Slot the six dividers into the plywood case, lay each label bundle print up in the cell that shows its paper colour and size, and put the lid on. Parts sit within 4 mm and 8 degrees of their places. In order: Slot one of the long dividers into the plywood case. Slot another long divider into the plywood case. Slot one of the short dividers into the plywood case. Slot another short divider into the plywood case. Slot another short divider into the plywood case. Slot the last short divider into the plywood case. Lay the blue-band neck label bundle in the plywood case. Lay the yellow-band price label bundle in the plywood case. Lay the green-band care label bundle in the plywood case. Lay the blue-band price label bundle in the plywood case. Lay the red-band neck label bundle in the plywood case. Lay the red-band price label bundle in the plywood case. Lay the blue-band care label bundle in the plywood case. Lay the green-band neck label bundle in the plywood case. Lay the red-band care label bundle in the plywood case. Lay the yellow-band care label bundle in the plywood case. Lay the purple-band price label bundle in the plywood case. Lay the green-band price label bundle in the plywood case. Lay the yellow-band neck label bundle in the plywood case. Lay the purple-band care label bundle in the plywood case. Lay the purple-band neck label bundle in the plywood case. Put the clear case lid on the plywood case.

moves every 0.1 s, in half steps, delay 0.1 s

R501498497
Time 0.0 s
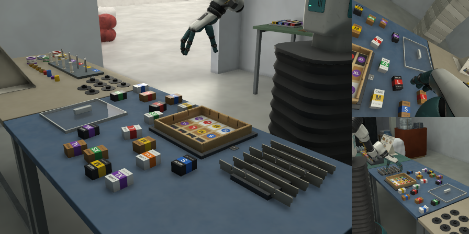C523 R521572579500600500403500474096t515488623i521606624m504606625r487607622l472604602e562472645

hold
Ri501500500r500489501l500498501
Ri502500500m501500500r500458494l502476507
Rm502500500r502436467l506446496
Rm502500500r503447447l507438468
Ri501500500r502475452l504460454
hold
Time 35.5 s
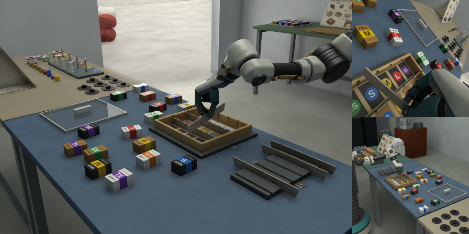C523 R521608514504600506418500557000t516541624i522556624m504553622r490540566l478539560e616569521

R468502557504530499500
R481502535502518499500
R495500515501508502500
R503496501
hold
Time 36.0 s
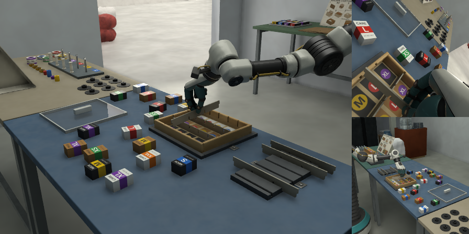C523 R515609523506600507430500571000t516541624i522556624m504553622r490540566l478539560e611564517

hold
R506502500498496501500
R509508501497494499500
R508512503497494499500
R505512502498498501500
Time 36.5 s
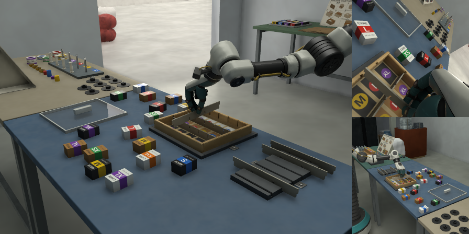C523 R516610523506600506428500569000t516541624i522556624m504553622r490540566l478539560e612565519

R504514500
R506514498
R504516499500498500500
R502518499
R502512499499500503500
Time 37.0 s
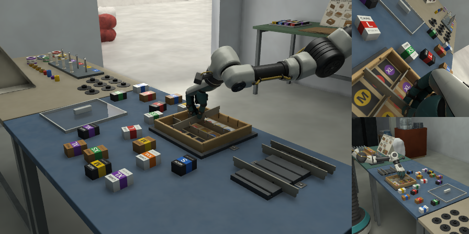C523 R516615523506600505427501568000t516541624i522556624m504553622r490540566l478539560e612566518

R502504499497500503500
R502500499498500505500
R504500499496502506500
R504502499496500506500
R503502503496500506500
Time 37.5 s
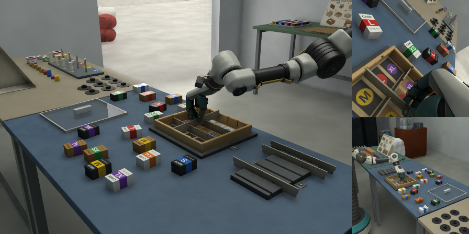C523 R516617523502600503428500569000t516541624i521556624m504553622r490540566l478539560e614567520

R503506503496500506500
R504506500496500506500
R504510500
R504508500
R504504499
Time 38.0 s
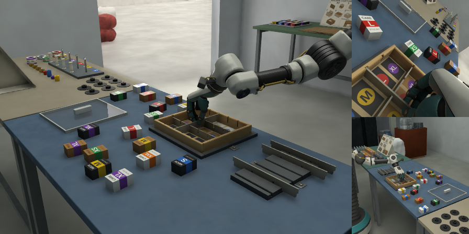C523 R516620523499600500427499569000t516541624i521556624m504553622r490540566l478539560e615569522

hold
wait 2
R503494501t500506498i500497499m500498499
R503492501t501500500i500499500m500499500
R503488501t500498500i500502500m500502500
R504482499t500497500i500503500m500503500
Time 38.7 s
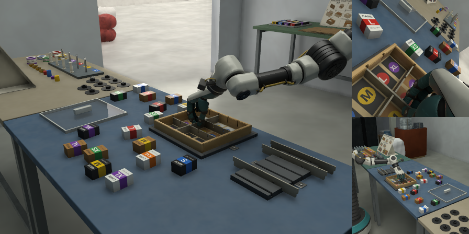C523 R516620523499600500427499569000t516540624i522556624m504554622r490540566l478539560e615569522

R509458495500496500500
R515438488500490500500
R529438474500478500500t499496500m501501501
R544456460500468500500t499495500i501501501m502502502
R557478448499462498500i502501501m502503502
